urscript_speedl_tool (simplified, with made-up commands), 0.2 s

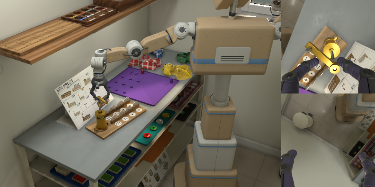R 909 868 2100, 0 100 0, -100 0 2, 126, tips 0 -74 146, 0 74 147. L -242 1031 1596, 0 100 0, -100 0 -1, 37, tips 0 27 146, 0 -27 147. Base. Camera 1285, 0 53 85, 100 0 0

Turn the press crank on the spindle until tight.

right: speedl(in_tool([0.000, 0.000, 0.000, 0.00, 0.00, 0.00]), a=5)
right: rq_move(0)
right: set_thumb([0.000, 0.000, 0.000])
right: set_index([0.000, 0.000, 0.000])
left: speedl(in_tool([-0.003, -0.004, 0.018, 0.01, 0.00, 0.06]), a=5)
left: rq_move(179)
left: set_thumb([0.000, 0.000, 0.000])
left: set_index([0.000, 0.000, 0.000])
set_base([0.000, 0.000, 0.00])
